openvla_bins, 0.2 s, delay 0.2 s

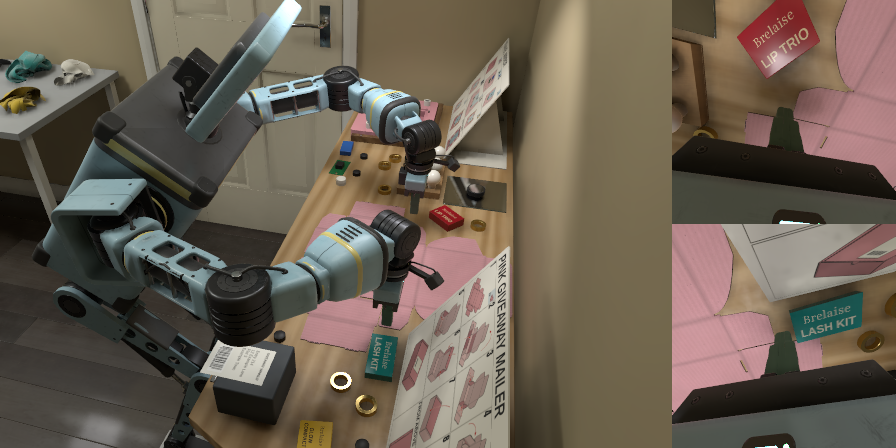R 103 189 1086, -1 83 56, -25 54 -80, 0. L 202 -40 1397, 1 78 62, -24 60 -76, 0. Base. Camera 844, 0 -80 -59

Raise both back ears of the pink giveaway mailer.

128 138 136 129 129 127 0 128 138 135 128 128 128 1 128 128 128
